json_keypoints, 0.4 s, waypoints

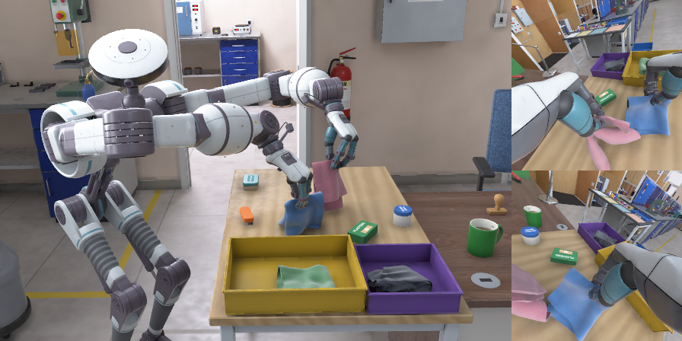R 721 172 115, 6 17 -98, 96 -27 1, 1, tips 23 38 154, 29 61 154, 5 59 154. L 722 355 178, -5 -27 -96, -99 16 0, 0, tips 23 -39 153, 31 -58 154, 6 -55 152. Base. Camera 1523 -931 757, -62 69 -37, 75 66 -3
{"right": {"points": [714.4, 152.0, 232.7, 710.8, 175.3, 114.6, 731.5, 169.5, 114.7], "thumb": [22.7, 38.4, 153.9], "index": [29.2, 61.5, 154.4], "middle": [5.2, 59.2, 154.1]}, "left": {"points": [727.1, 387.3, 292.9, 711.7, 356.3, 177.6, 731.4, 353.1, 177.6], "thumb": [22.8, -38.6, 153.3], "index": [31.2, -58.4, 153.6], "middle": [5.9, -55.5, 152.0]}, "base": [0.0, 0.0, 0.000]}

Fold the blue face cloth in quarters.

{"right": {"points": [747.8, 148.8, 207.7, 747.6, 165.3, 88.4, 766.8, 159.8, 89.3], "thumb": [24.9, 71.5, 141.8], "index": [28.4, 41.8, 145.9], "middle": [6.8, 52.2, 149.6]}, "left": {"points": [734.6, 392.6, 286.1, 722.5, 361.1, 170.5, 742.4, 359.6, 170.6], "thumb": [24.8, -68.2, 143.1], "index": [28.7, -42.7, 145.7], "middle": [7.0, -51.1, 148.9]}, "base": [0.0, -0.1, 0.000]}
